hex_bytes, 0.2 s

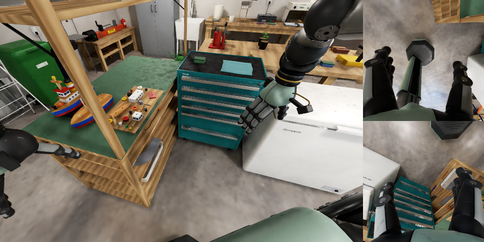R 281 337 347, -1 100 0, -95 -1 -30, 126, tips 0 -75 145, 23 74 147, 0 74 147, -23 74 147. L -331 333 149, 0 100 0, 58 0 81, 126, tips 0 76 145, 23 -74 147, 0 -74 147, -23 -74 147. Base. Head -17 44. Camera 1472, 0 70 71, 100 0 0

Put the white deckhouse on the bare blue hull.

8028057FE8008008000008008008008008008008008008008008008008017FB8008008008000008008008008008008008008008008008008007D58CE7B3800800
